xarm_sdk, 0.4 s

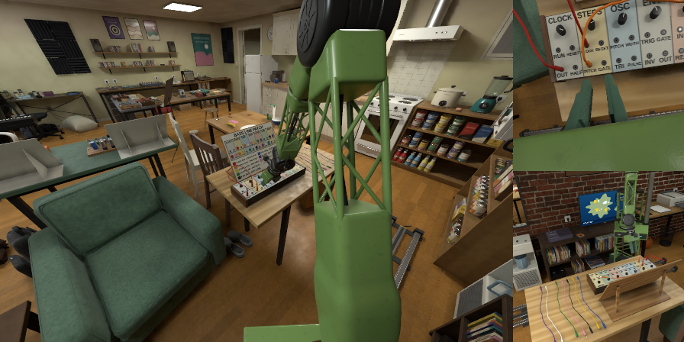R 736 125 921, 39 27 -88, 66 -74 7, 22. Base. Head -2 35. Camera 28 192 1493, 82 -3 -57, -3 -100 0
arm.set_servo_cartesian([736.0, 124.9, 920.8, 175.5, -28.2, 43.9])
arm.set_gripper_position(181)
base.move(0.0, 0.0, 0.0)
head.move(-1.9, 34.7)

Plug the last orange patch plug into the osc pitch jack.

arm.set_servo_cartesian([749.3, 115.5, 919.7, 173.3, -23.1, 48.2])
base.move(0.1, -0.1, 0.0)
head.move(-2.0, 34.7)
